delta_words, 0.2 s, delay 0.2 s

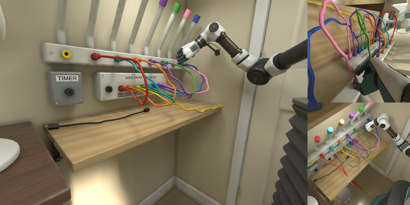R 156 -56 910, -47 51 72, -62 40 -68, 9, tips 15 29 124, 16 64 125, 7 43 74, -10 41 65, -21 40 59. Base. Camera 979, 1 20 98, 100 -3 0

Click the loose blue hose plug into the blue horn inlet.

R left 21 up 20 near 60 tipnear 3 cw 2 tipleft 5 close 1t500500500i500500500m500501499r500499501l500499501
